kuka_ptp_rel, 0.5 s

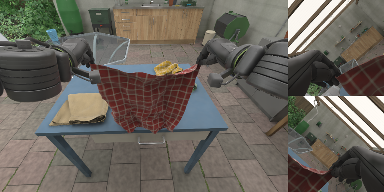R joints 90 63 -59 141 44 -81 68, 480 -170 1178, 61 8 -79, 78 10 62, 0, tips 12 41 104, 19 45 106, 3 42 107, -11 39 102, -23 40 92. L joints 144 53 -118 140 45 -75 97, 484 159 1177, 62 2 -79, -79 -2 -62, 0, tips 10 -57 96, 17 -36 103, 4 -30 100, -11 -38 102, -23 -40 92. Torso joints 680. Base. Head 0 42. Camera 136 0 1356, 74 0 -67, 0 -100 0

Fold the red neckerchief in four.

R: PTP_REL {A1 0.00, A2 0.81, A3 -0.42, A4 -0.82, A5 2.20, A6 3.27, A7 -2.20}
L: PTP_REL {A1 0.43, A2 4.15, A3 -0.46, A4 0.91, A5 0.51, A6 4.28, A7 -4.21}
L: GRIP(0.4)
